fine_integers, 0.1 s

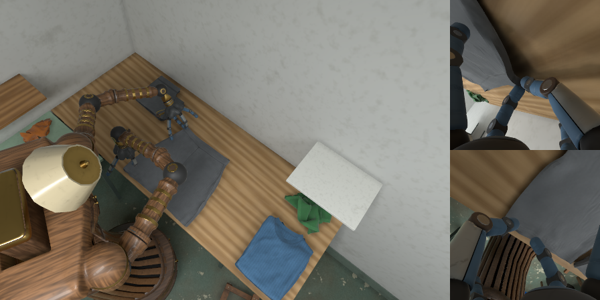R 257 415 894, 0 0 -100, 32 -95 0, 33, tips 0 -26 179, 146 0 158, 0 26 178, -146 0 157. L 641 549 834, 26 -56 -79, -33 72 -61, 0, tips 0 3 178, 116 0 177, -1 -15 176, -116 0 177. Base. Camera 321 -536 2520, 25 42 -87, 90 -42 6
25695,41498,89442,30987,5147,-37,3305,0,-2643,17860,14586,2,15757,-6,2622,17843,-14619,1,15738,64090,54902,83412,-6114,27788,-9522,0,0,323,17789,11562,0,17713,-115,-1537,17640,-11562,-12,17693,0,0,0

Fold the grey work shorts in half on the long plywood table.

23092,42387,88258,30750,6357,-54,3340,0,-2713,17825,14632,2,15789,-6,2659,17859,-14633,1,15771,64094,54915,83414,-6123,27786,-9524,0,0,-2586,15486,11555,0,17719,28,2332,14685,-11528,-12,17708,35,-11,4
